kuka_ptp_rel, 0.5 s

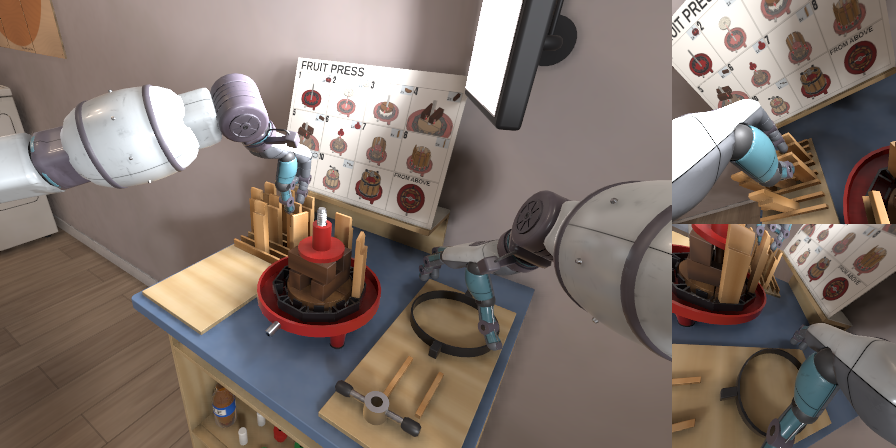R joints 86 31 -94 66 102 -39 -35, 833 -96 46, 0 0 -100, 51 86 0, 119, tips 22 -38 136, 30 153 137, 6 153 138. L joints 54 39 -39 96 23 -76 48, 805 280 149, 8 1 -100, -97 -23 -8, 8, tips 22 -37 153, 24 -78 155, 8 -54 93. Torso joints 535. Base. Camera 273 -244 489, 70 54 -47, 63 -78 5

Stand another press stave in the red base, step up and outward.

R: PTP_REL {A1 -0.03, A2 -0.02, A3 0.02, A4 -0.06, A5 0.04, A6 -0.01, A7 -0.06}
L: PTP_REL {A1 -0.35, A2 -0.18, A3 -0.09, A4 -0.48, A5 -0.34, A6 0.63, A7 0.02}
L: GRIP(0.4)
L: SET_thumb({thumb_x 0.1, thumb_y -9.6, thumb_z -0.1})
L: SET_index({index_x 1.3, index_y 8.3, index_z 0.0})
